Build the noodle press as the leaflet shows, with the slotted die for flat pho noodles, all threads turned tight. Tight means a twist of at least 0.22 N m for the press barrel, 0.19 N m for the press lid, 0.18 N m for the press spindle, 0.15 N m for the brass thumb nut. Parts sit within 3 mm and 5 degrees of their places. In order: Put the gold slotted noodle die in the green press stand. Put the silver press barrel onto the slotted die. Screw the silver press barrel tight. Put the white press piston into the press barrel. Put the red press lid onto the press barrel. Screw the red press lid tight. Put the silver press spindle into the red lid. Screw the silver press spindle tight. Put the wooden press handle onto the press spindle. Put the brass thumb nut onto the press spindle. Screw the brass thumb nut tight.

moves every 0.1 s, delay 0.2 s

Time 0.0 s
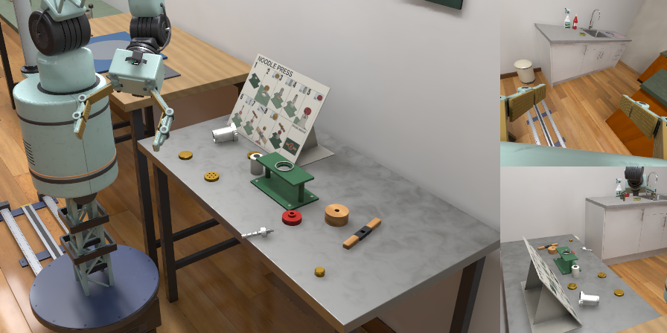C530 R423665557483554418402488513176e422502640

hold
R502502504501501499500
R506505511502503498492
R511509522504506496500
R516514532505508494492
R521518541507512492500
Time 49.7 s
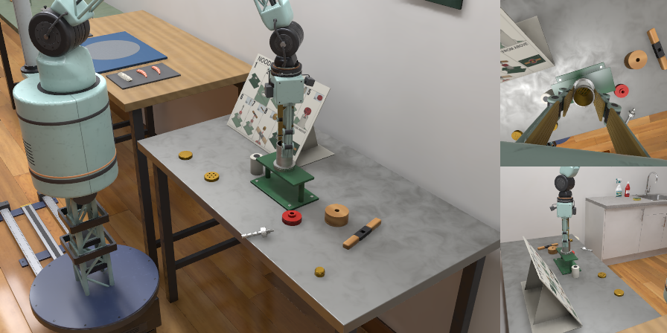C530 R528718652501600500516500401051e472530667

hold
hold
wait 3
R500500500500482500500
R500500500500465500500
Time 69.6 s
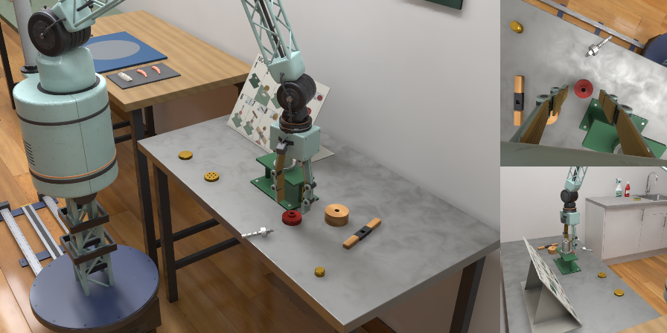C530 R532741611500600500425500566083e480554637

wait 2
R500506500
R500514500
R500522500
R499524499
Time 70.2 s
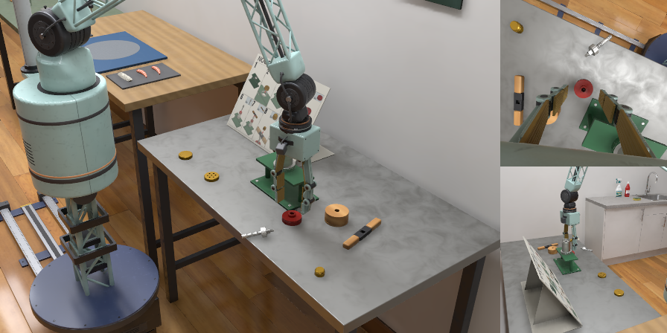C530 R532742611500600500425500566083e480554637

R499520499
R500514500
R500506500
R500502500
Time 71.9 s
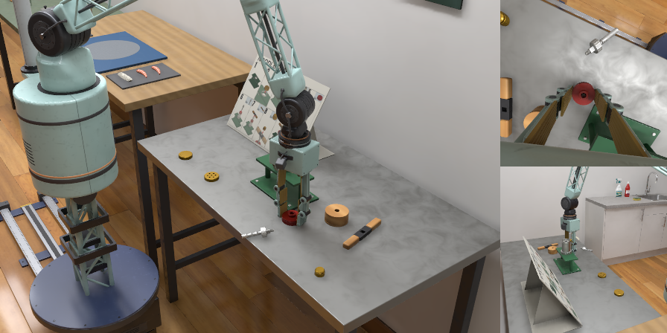C530 R532752611500600500425500566058e484562635

R499447510494474492500
R499444513491468489500
R500444515490465489500
R499446516490465493500
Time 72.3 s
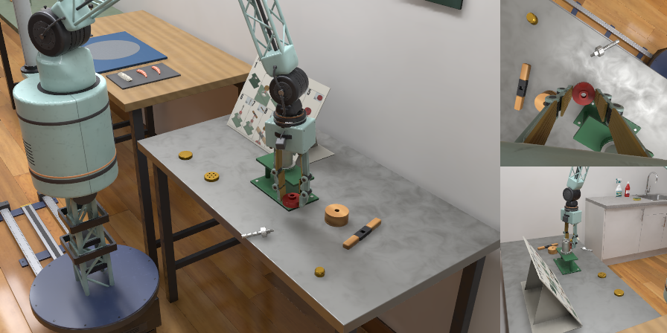C530 R532735613507600496412508548058e476546640

R499447519491464498500
R499447524491461501500
R498453530492459505500
R496470539496460511500
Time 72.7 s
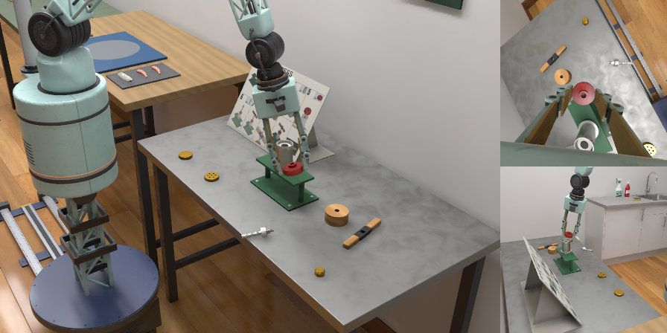C530 R531712620524597489403523496058e462525651

R496487545500462516500
R497502548502463518500
R496510550503463517500
R497518540503471512500
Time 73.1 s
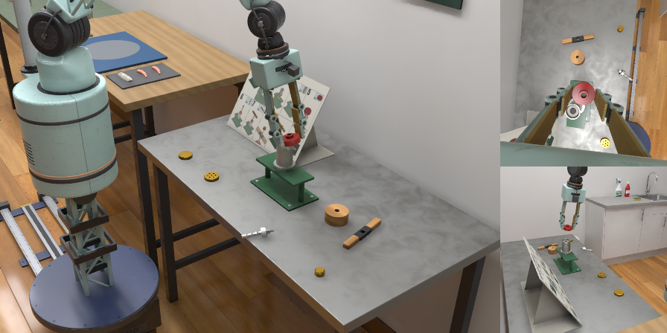C530 R529698635517598493419510442058e455516662

R498522526503482507500
R499519511503492503500
R500512504
R500505501
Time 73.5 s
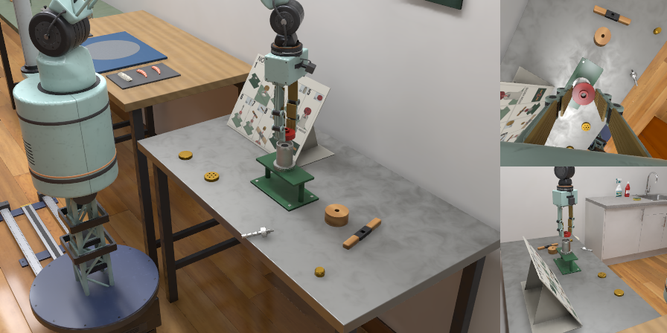C530 R528704651500600498448499414058e464521669

hold
hold
hold
hold
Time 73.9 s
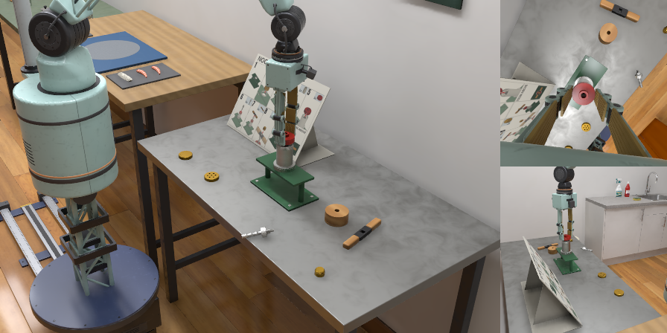C530 R528707652500600500450500413058e466523668

hold
R500502500
R500503500500500499500
R500504500
R499503500
R500504500499500500500
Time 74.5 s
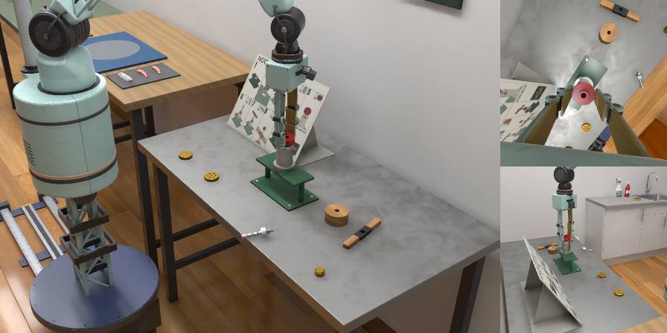C530 R528708652500600500450500413058e466524668

R500505500
R500505500
R500505500
R500505500
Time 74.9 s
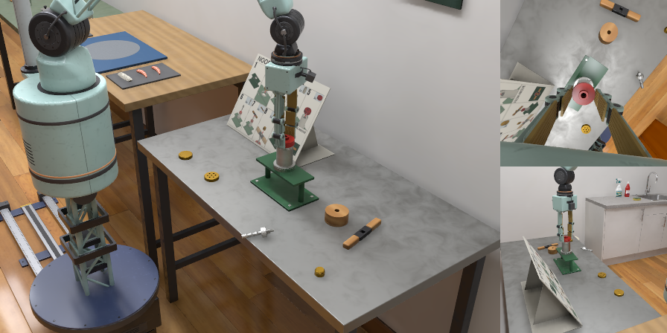C530 R528710652500600500450500413058e467525668

R500500500
hold
hold
hold
hold
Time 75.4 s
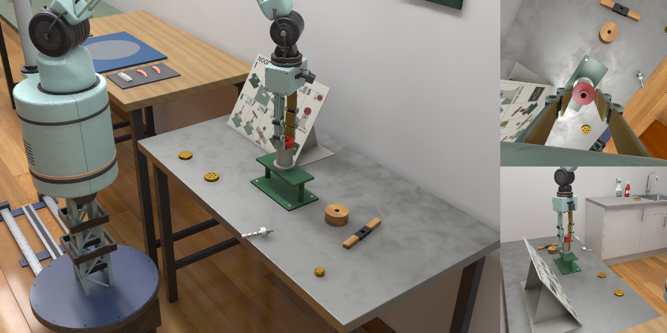C530 R528710652500600500450500413058e468525668

hold
R500500500500503500500
R500500500500517500500
R500500500500532500500
R500500500500540500500
R500500500500542500500
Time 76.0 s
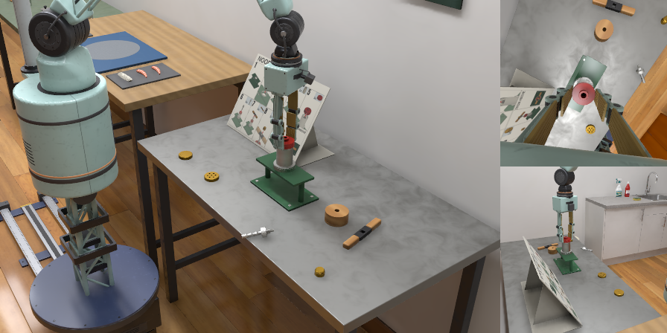C530 R528710652500600500437500422058e468525668

R499500500500542500500
R499500499500541500500
R499500499500541500500
R499500500500542499500
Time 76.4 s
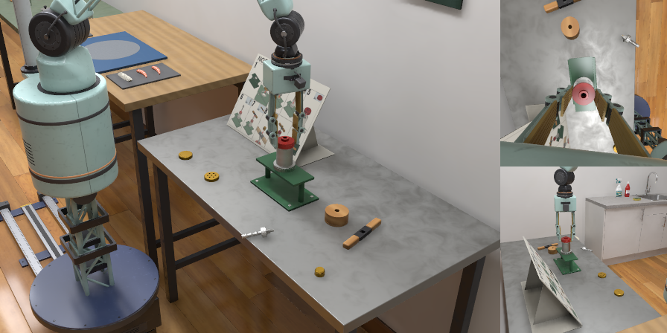C530 R528711652500600499404500472058e468525668

R499500500500543499500
R499500500500542500500
R499500500500542500500
R499500500500542499500
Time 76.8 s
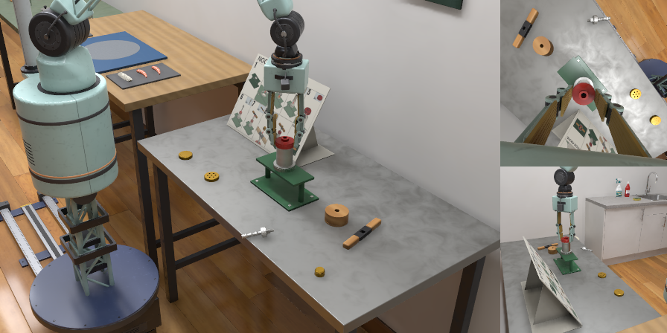C530 R528711652500600500405500532058e468525668

R499500500500542500500
R499500500500542500500
R499500500500542500500
R499500500500542500500
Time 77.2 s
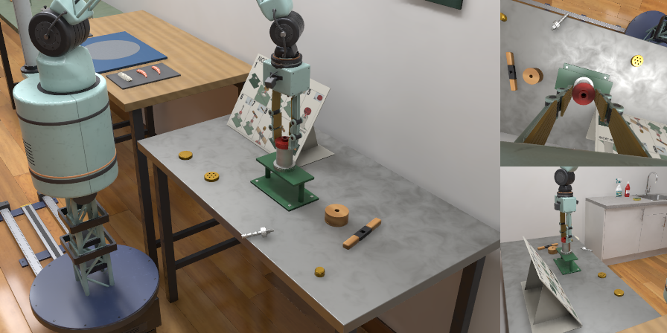C530 R528711652500600500440500580058e468525668

R499500500500542500500
R499500500500542500500
R499500500500542500500
R499500500500542500500
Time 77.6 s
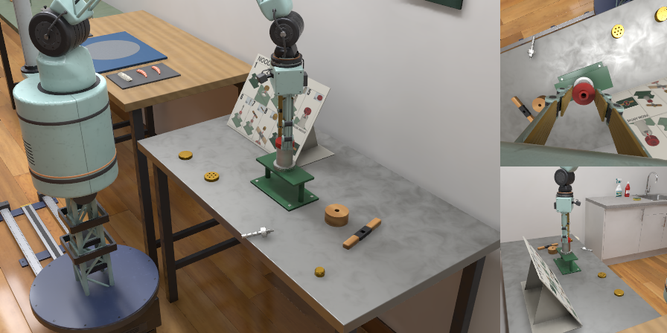C530 R528711652501600500496500600058e468525668

R499500500501542501500
R499500500501542500500
R499500500501542500500
R499500500500542500500
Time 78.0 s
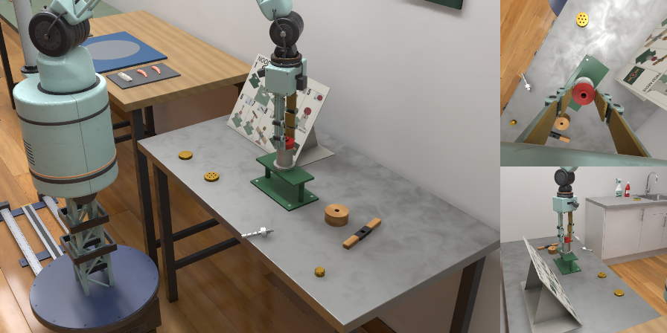C530 R528711652500600500554500584058e468525668

R499500500501542500500
R499500500501542500500
R499500500500543500500
R499500500500543500500
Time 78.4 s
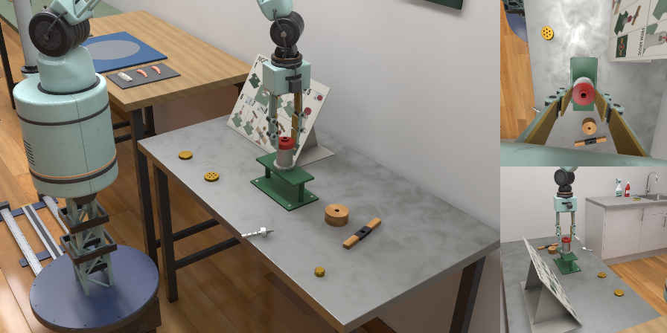C530 R528711652500600500592500538058e468526668

R499500501500542500500
R499500500501542499500
R499500500500542499500
R500500500500542500500
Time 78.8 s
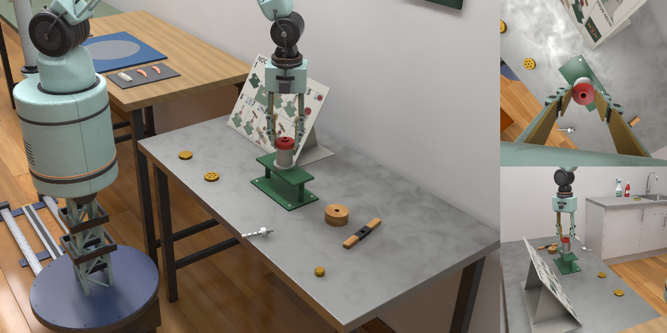C530 R528711652500600500598500478058e468526668

R500500500500542500500
R500500500500542500500
R500500500500542499500
R500500500500542500500
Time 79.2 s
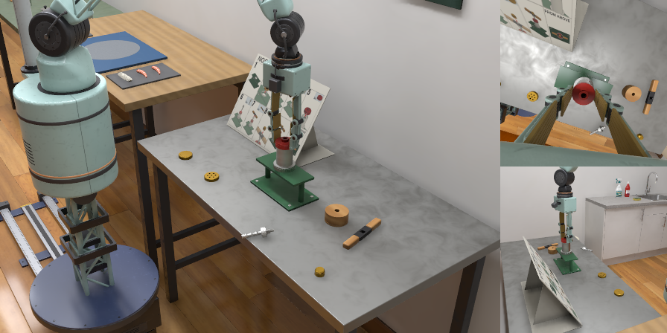C530 R528711652500600500568500426058e468526668

R500500500500542500500
R500500500500540500510
R500500500500528500500
R500500500500514500500
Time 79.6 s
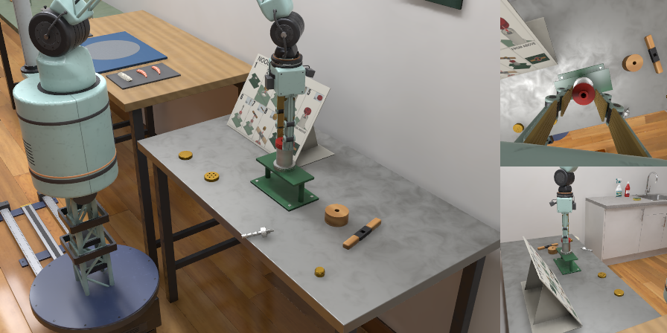C530 R528711652500600500513500401058e468526668

hold
hold
hold
hold
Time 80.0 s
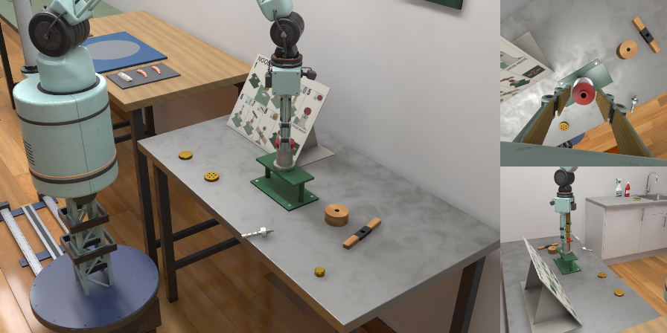C530 R528711652500600500494500400068e468526668

hold
R500500500500483500500
R499500500500466500500
R499500500500457500500
R500500500500457500500
R500500500500457500500
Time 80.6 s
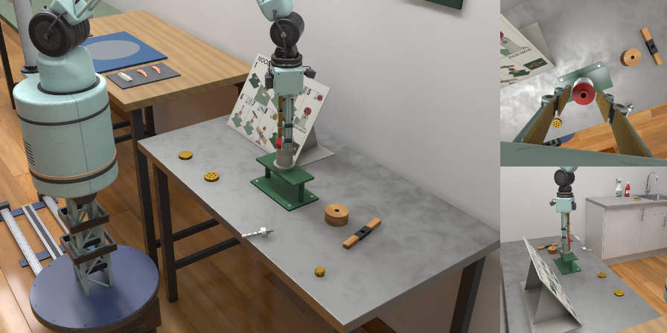C530 R528711652500600500517500402068e468526668

R500500500500457500500
R500500500500458500500
R500500500500458500500
R500500500500457500500
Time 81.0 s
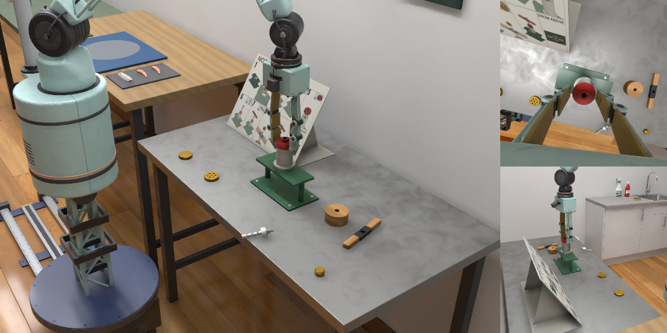C530 R528711652500600500572500430068e468526668

R500500500500457500500
R500500500499457500500
R500500500499458500500
R500500500500458500500
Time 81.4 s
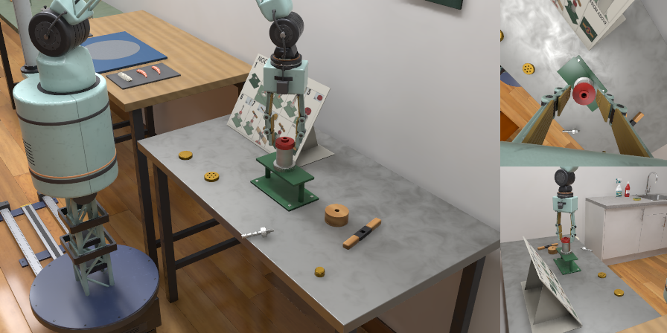C530 R528711652500600500599500485068e468526668

R500500500500458500500
R500500500500458500500
R500500500500457500500
R500500500500457500500
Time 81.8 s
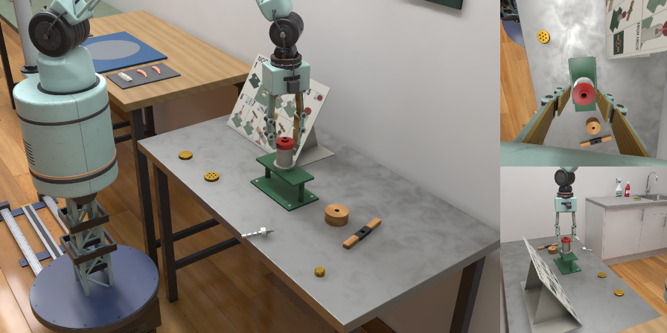C530 R528711652501600500590500544068e468526668

R500500500500457500500
R500500500499458500500
R500500499499458500500
R500500500500458501500
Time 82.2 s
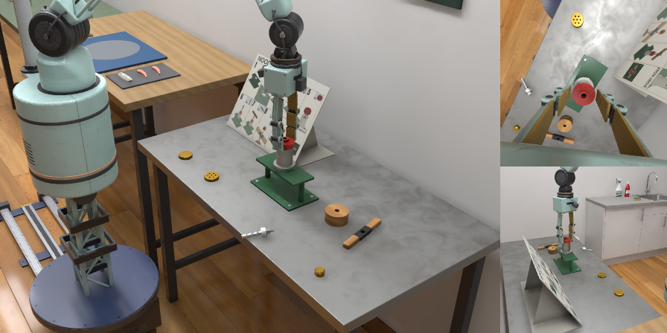C530 R528711652501600500547500588068e468526668

R500500500500457501500
R500500500500457500500
R500500501500458500500
R500500500500458500500
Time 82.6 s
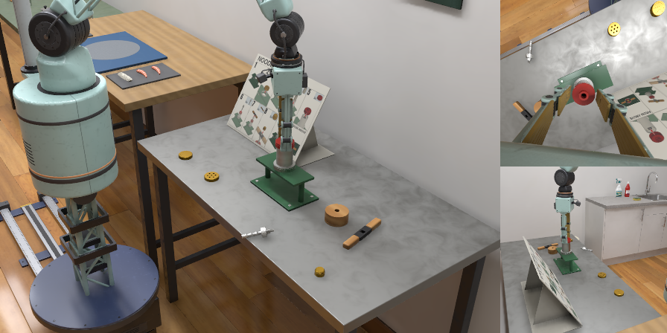C530 R528711652500600500488500599068e468526668

R501500500500457500500
R500500500500457500500
R500500500500458500500
R500500500500458500500
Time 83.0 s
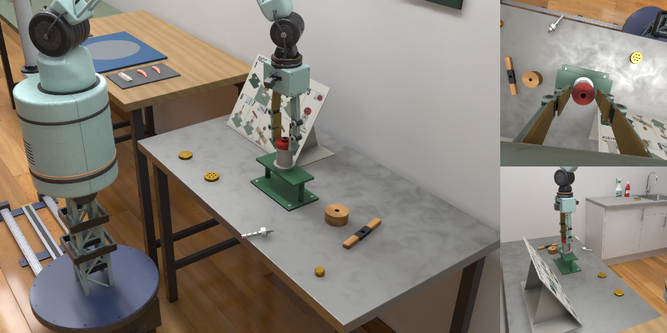C530 R528711652500600500433500574068e468526668

R500500500500457500500
R500500500500457500500
R500500500500458500500
R500500500500458500500
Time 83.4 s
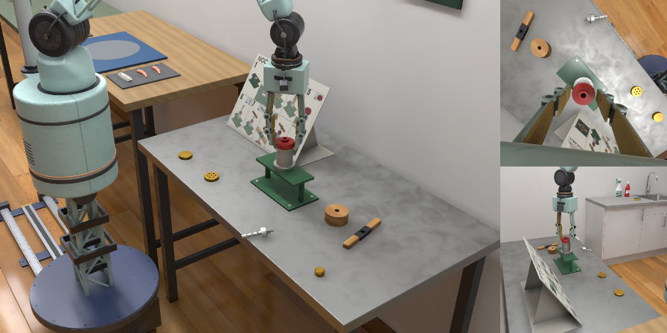C530 R528711652500600500402500521068e468526668

R500500500500458500500
R500500500500457500500
R500500500500457500500
R499500500500458500500
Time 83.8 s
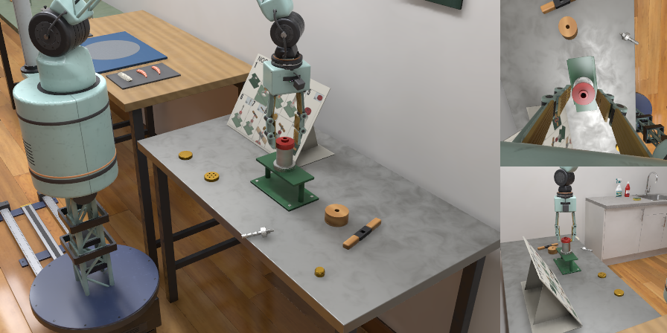C530 R528711652500600500408500461068e468526668

R500500500500461500477
R500500500500473500500
R500500500500486499500
hold
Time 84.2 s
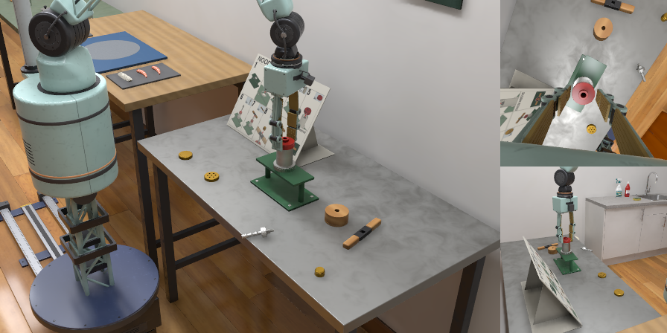C530 R528711652500600500446500416068e468526668

hold
hold
hold
hold
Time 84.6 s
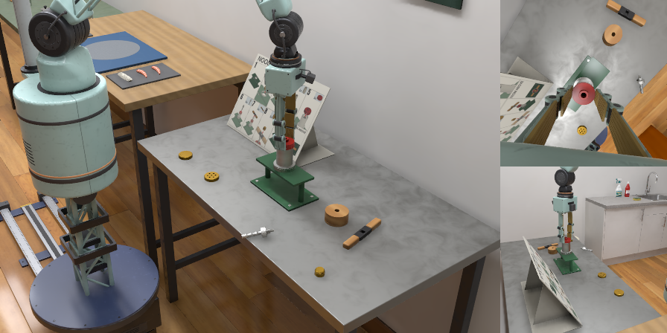C530 R528711652501600500457500410058e468525668

R500500500500517500500
R500500500500534500500
R500501500501543500500
R500501500501543500500
R500501500501543500500
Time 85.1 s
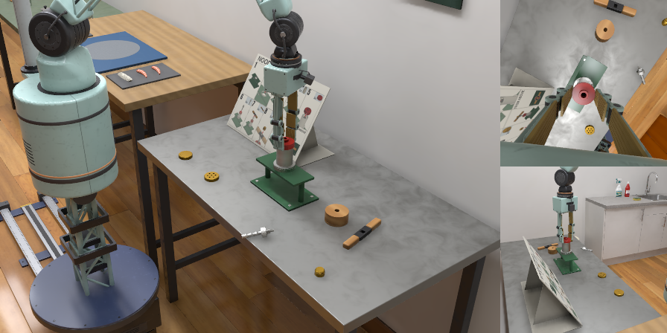C530 R528711652501600499444500417058e468526668

R499501500500543500500
R499501500500543500500
R499501500500543500500
R499501500500542500500
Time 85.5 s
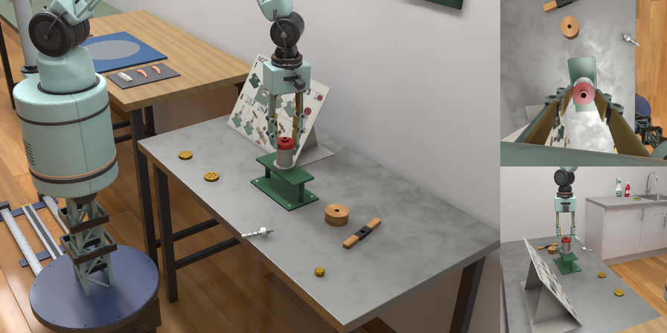C530 R528711652500600500404500473058e468526668

R499501500500542500500
R499501500500543500500
R499501500500543499500
R499501500500543499500
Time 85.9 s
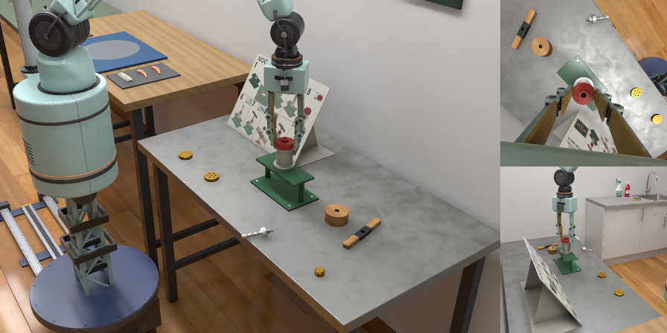C530 R528711652500600500406500533058e468526668

R499501500500543500500
R499501500500543500500
R499501500500542500500
R499501500500542500500
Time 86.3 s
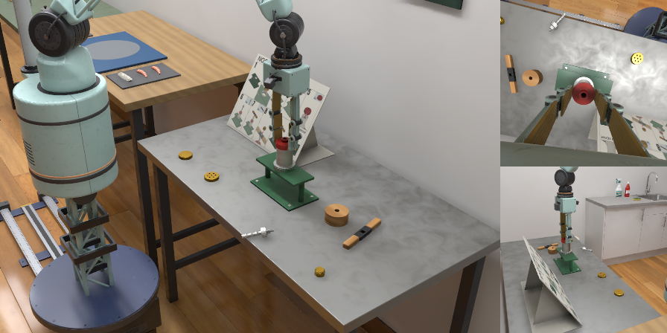C530 R528711652501600500443500582058e468526668

R499500500500542501500
R499501500500543501500
R499501500500543500500
R499501500500543500500
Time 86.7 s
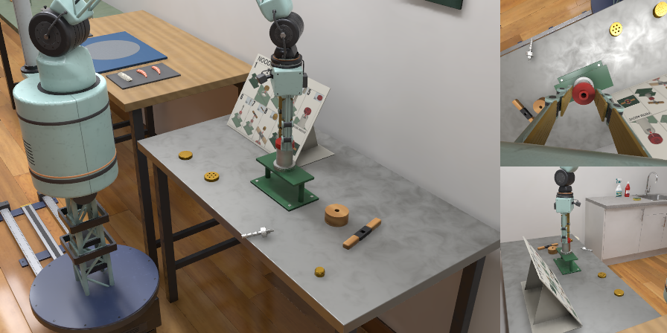C530 R528711652500600500501500600058e468526668

R499500500500542500500
R499501500501543500500
R499501500501543500500
R499501500501542500500
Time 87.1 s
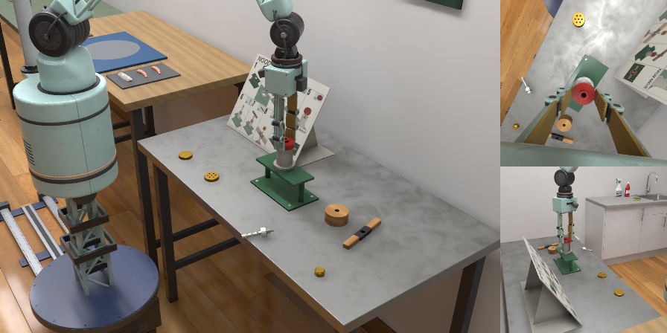C530 R528711652500600499559500581058e468526668

R499500500500542500500
R499501500500543500500
R499501500500543499500
R499501500500543500500
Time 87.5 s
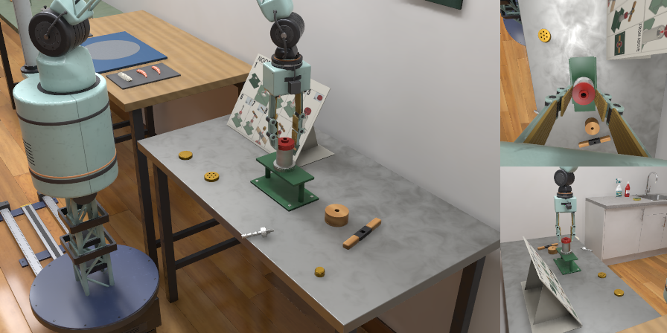C530 R528712652500600500595500532058e469526668

R499500500500542500500
R499500500500542499500
R499501500500542499500
R499501500500543500500
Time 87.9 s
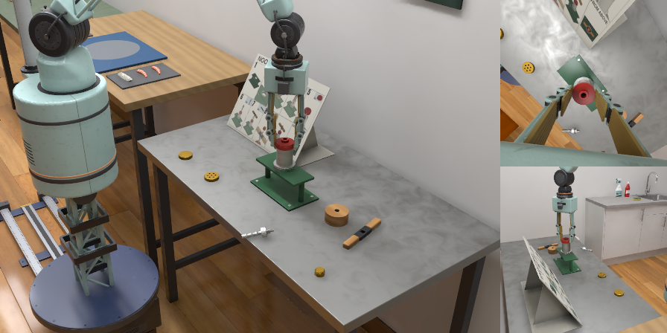C530 R528712652500600500596500471058e469526668

R499500500500543500500
R500500500500543500500
R500501500500543500500
R500500500500542500500
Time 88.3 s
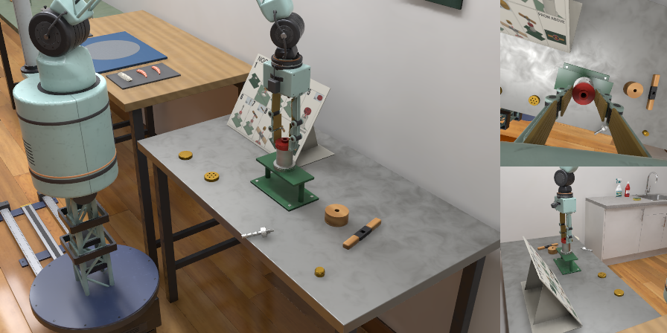C530 R528712652500600500561500421058e468526668

R500500500500540500510
R500500500500528500500
R500500500500513500500
R500500500500504500500
